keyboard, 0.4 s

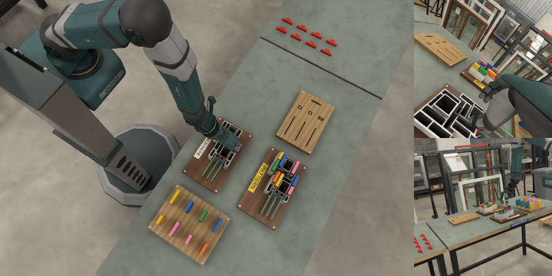R 94 978 329, 6 99 10, 85 0 -53, 41, tips 15 19 124, 21 75 126, 4 75 125. Base. Camera 1960, 2 94 33, 100 -2 0

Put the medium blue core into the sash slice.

B -119 0 0.1
